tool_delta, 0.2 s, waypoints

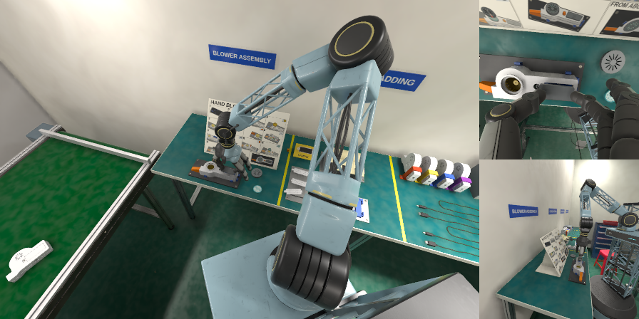R -51 810 593, -1 100 2, 96 1 -27, 45, tips 0 -37 175, 30 94 176, 0 31 177, -30 94 176. Camera 1715, 0 78 62, 100 0 0

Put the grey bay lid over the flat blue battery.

R498499504504501496485t500506499i500501500m500492498r500500500
